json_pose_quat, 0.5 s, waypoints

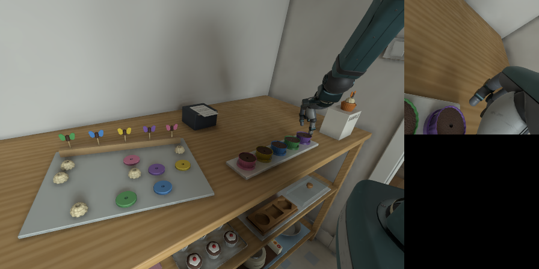R 191 -573 896, -15 -7 -99, 43 -90 0, 39, tips 15 9 124, 16 84 125, 6 43 74. Base. Camera 268 265 1213, 36 -81 -47, -90 -44 7
{"arm": {"position": [0.191, -0.573, 0.896], "rotation": [0.020, 0.972, 0.217, -0.084], "gripper": 0.039, "thumb": [0.015, 0.009, 0.124], "index": [0.016, 0.084, 0.125], "middle": [0.006, 0.043, 0.074]}, "base": [0.000, 0.000, 0.000]}

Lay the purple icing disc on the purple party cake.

{"arm": {"position": [0.191, -0.573, 0.909], "rotation": [0.019, 0.972, 0.218, -0.084], "gripper": 0.045, "thumb": [0.015, 0.004, 0.125], "index": [0.015, 0.091, 0.126], "middle": [0.006, 0.044, 0.074]}}
